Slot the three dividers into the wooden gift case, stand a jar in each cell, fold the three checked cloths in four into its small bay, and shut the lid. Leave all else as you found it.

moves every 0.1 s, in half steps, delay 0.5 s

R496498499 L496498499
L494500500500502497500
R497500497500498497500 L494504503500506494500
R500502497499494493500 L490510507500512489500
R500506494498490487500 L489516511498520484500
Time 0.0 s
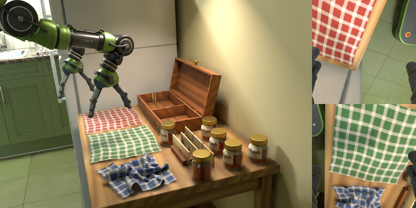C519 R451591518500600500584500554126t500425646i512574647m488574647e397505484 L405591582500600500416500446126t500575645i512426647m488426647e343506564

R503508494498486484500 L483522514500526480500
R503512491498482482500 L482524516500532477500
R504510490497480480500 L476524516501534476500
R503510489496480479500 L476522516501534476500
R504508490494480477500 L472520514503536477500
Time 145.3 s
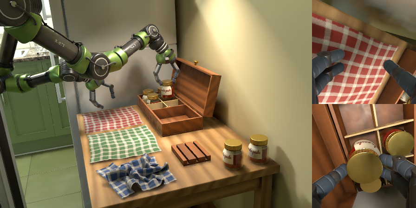C519 R507593607500600500401500486043t500469645i512530646m488529646e436555538 L433611605534591523575459552059t500539645i512463647m488463647e315577595

R499534499
R497524497
R497516497
R499508499
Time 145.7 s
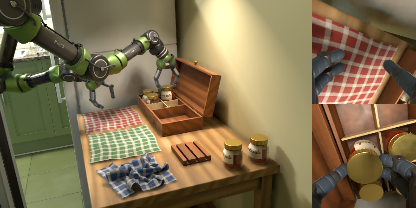C519 R507599606500600500401500486043t500469645i512530646m488529646e435556538 L433611605534591523575459552059t500539645i512463647m488463647e315577595

R499504499
hold
hold
R499502496t500522493i500480494m500480494
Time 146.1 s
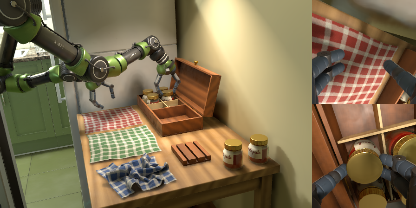C519 R507605607500600500401500486043t500469645i512530646m488529646e435557537 L433611605534591523575459552059t500539645i512463647m488463647e315577595

Rt500508499i500493499m500493499
Rt500499500i500501500m500501500
Rt500498500i500502500m500502500
Rt500498500i500504500m500504500
Rt500498500i500504500m500504500
Ri500504500
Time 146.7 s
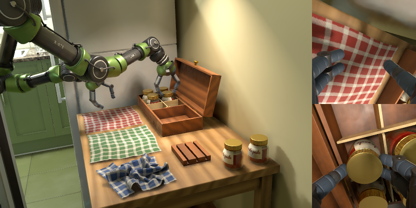C519 R507606607500600500401500486043t500469645i512530646m488529646e435556537 L432611605534591523575459552059t500539645i512463647m488463647e315577595

Ri500505500
R497498497
R497490497i500505501
R497480497
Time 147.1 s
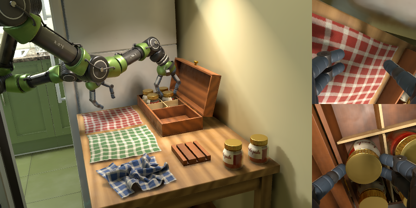C519 R507606607500600500401500486049t500466645i512532646m488531647e435557537 L433611605534591523575459552059t500539645i512463647m488463647e315577595

R499466499
R499458499i500500499
R499456499i500498500
R499464499i500498500m500502500
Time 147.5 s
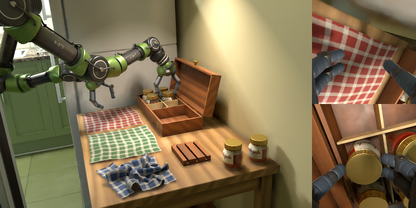C519 R507606606500600500401500486052t500464645i512534646m488534646e435556537 L433611605534591523575459552059t500539645i512463647m488463647e315577595

R499476499i500499500
Rt500499500
hold
hold
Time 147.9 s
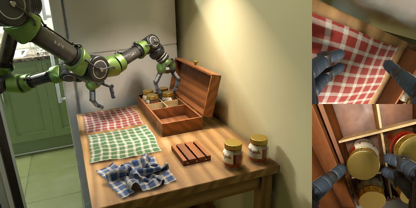C519 R507603606500600500401500486055t500464645i512537647m488534646e435556537 L432611605534591523575459552059t500539645i512463647m488463647e315577595

hold
hold
R500498497
R500498494
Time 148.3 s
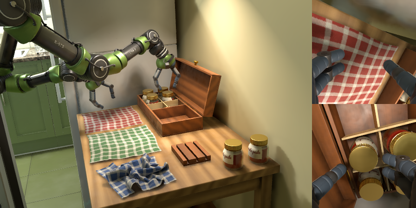C519 R507598607500600500401500486054t500464645i512535647m488535646e435556538 L432611605534591523575459552059t500539645i512463647m488463647e315577595

hold
R499498496
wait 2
R501494490t500496500i500504500m500504500
R505490477
R512484456t500495500i500505500m500505500
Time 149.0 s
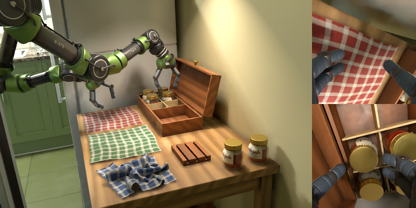C519 R507598606500600500401500486055t500463645i512535646m488535646e435556537 L433611605534591523575459552059t500539645i512463647m488463647e315577595

R518480439500502500500
R524478418500508500500
R531480402500512500500
R533484392500520500500
R535490389500524500500
R535494386500528500500
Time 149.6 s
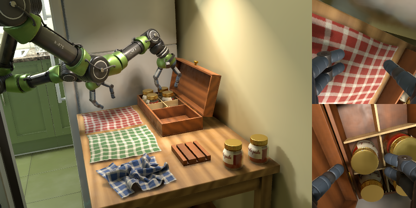C519 R508597604500600500401500486062t500460645i512539646m488539646e435557536 L432611605534591522575459552059t500539645i512463647m488463647e315577595

R535498386500530500500
R535498386497532500500
R535498386497532500500
R535498386497532500500
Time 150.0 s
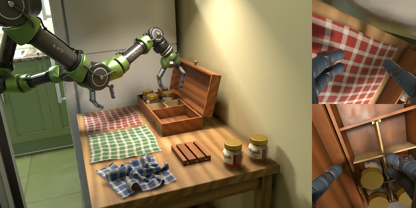C519 R512594589500600500400500491066t500458645i512541646m488541646e436562529 L433611605534591522575459552059t500539645i512463647m488463647e315577595

R535498386500532500500
R535498386500532500500
R535498386500532500500
R535498386500532500500
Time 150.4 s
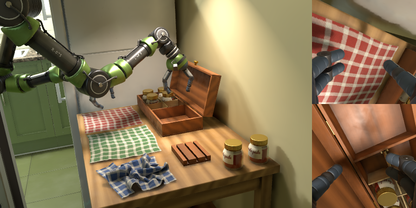C519 R518593571500600500400500508066t500458645i512541646m488541646e437566521 L433611605534591522575459552059t500539645i512463647m488463647e315577595

R535498386500532500500
R535498386499532499500
R535498386499532499500
R535498386499530499500
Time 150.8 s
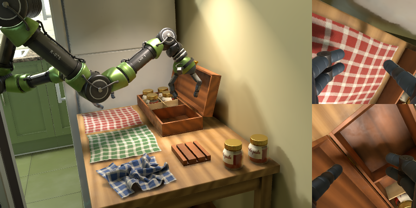C519 R524593553500600500403500526066t500458645i512541646m488541646e439569514 L433611605534591523575459552059t500539645i512463647m488463647e315577595

R535500386500530500500
R535498386500530500500
R535498386500532500500
R534498388500532500500
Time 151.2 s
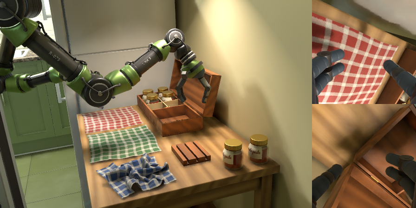C519 R530593534500600500410500543066t500458645i512541646m488541646e442569507 L433611605534591523575459552059t500539645i512463647m488463647e315577595

R534498388499532499500
R534498388499532499500
R535498389499532499500
R535498389500530500500
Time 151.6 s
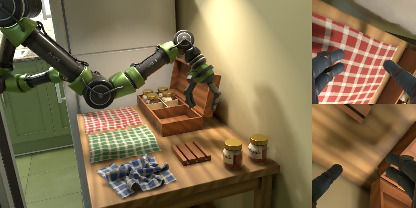C519 R536593516500600500418500558066t500458645i512541646m488541646e446569500 L433611605534591523575459552059t500539645i512463647m488463647e315577595

R534502394500528500500
R530508401500524500500
R527516412499518499500
R522524429499512499500
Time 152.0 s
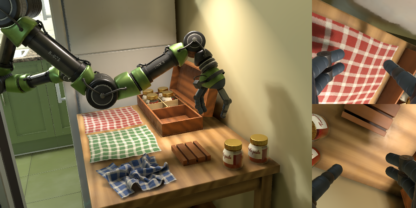C519 R542593498500600500430500572066t500458645i512541646m488541646e450566494 L433611605534591523575459552059t500539645i512463647m488463647e315577595

R515532445
R509536462
R505536477
R503534489
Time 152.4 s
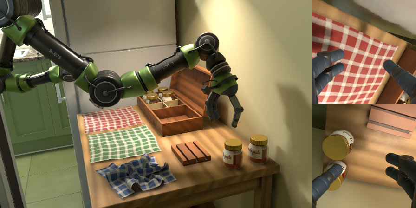C519 R548594480500600500443500582066t500458645i512541646m488541646e456562487 L433611605534591523575459552059t500539645i512463647m488463647e315577595

R500532494
R499530499
R497526500
R497520500
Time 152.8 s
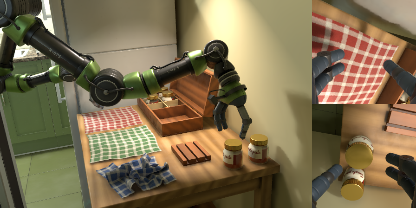C519 R551599469500600500448500585066t500458645i512541646m488541646e458561483 L433611605534591523575459552059t500539645i512463647m488463647e315577595

R497514500
hold
hold
hold
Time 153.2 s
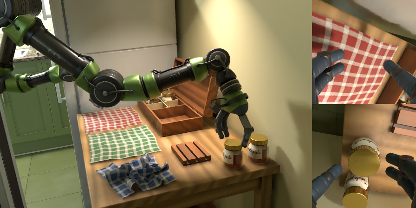C519 R552604468500600500448500585066t500458645i512541646m488541646e457561482 L433611605534591523575459552059t500539645i512463647m488463647e315577595

hold
hold
hold
R497498503
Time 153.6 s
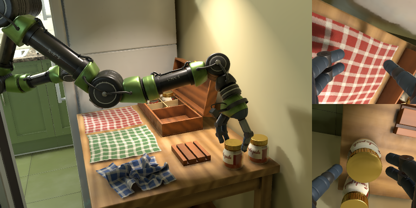C519 R552607468500600500448500585066t500458645i512541646m488541646e457562482 L433611605534591523575459552059t500539645i512463647m488463647e315577595

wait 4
Rt500505500i500495500m500495500
hold
Rt500505500i500495500m500495500
Rt500505500i500495500m500495500
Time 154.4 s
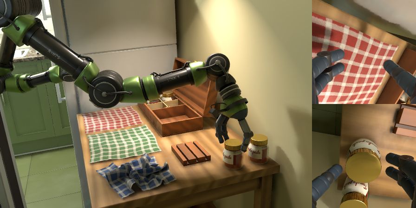C519 R552608468500600500448501585066t500458645i512541646m488541646e457562482 L433611605534591523575459552059t500539645i512463647m488463647e315577595

Rt500505500i500495500m500495500
Rt500505500i500495500m500495500
Rt500500501i500495500m500495500
Rt500499500i500495500m500495500
Ri500501500m500495500
